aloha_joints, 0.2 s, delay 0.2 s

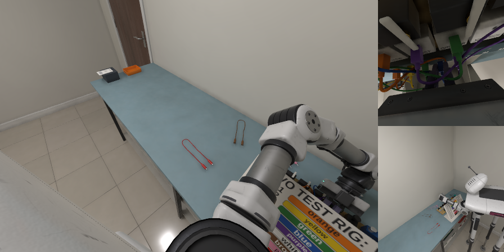R joints 8 102 126 74 32 93 -41, 568 -314 60, -67 27 -69, -38 -92 1, 13. Torso joints 669. Base. Camera 243 36 643, 63 31 -71, 44 -90 0
[0.148, 1.778, 2.204, 1.295, 0.560, 1.624, -0.718, 0.12, 0.669, 0.000, 0.000, 0.000]

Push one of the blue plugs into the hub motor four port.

[0.152, 1.756, 2.216, 1.291, 0.581, 1.599, -0.714, 0.00, 0.669, 0.000, 0.000, 0.000]
